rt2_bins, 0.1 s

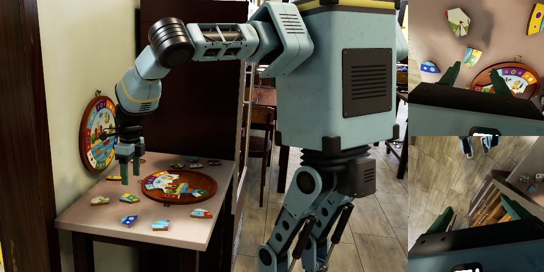R 286 -89 330, 0 0 -100, 0 100 0, 110. L 216 620 79, 0 0 -100, 66 -75 0, 68. Base. Camera -837 1025 569, 80 -52 -30, -53 -85 4

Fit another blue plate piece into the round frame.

0 128 128 128 128 128 128 0 119 141 128 129 128 136 97 128 128 128
